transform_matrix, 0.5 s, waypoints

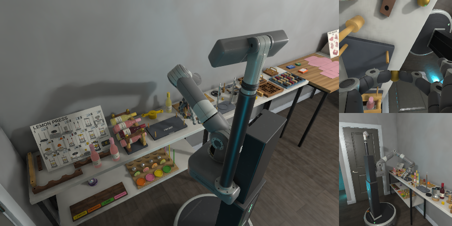R 502 -231 899, -12 40 -91, -99 1 14, 14, tips 0 -21 158, 30 101 173, 0 16 161, -30 105 171. Base. Camera -285 716 1906, 56 -55 -62, -71 -70 -1
matrix: -0.062 -0.991 -0.122 0.502 -0.916 0.008 0.401 -0.231 -0.396 0.137 -0.908 0.899; gripper: 0.014; thumb: 0.000 -0.021 0.158; index: 0.030 0.101 0.173; middle: 0.000 0.016 0.161; ring: -0.030 0.105 0.171
base: 0.000 0.000 0.000

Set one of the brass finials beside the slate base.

matrix: -0.228 -0.973 0.016 0.471 -0.782 0.193 0.592 -0.268 -0.580 0.123 -0.806 0.889; gripper: 0.000; thumb: 0.000 -0.019 0.157; index: 0.030 0.110 0.168; middle: 0.000 0.013 0.160; ring: -0.030 0.109 0.168
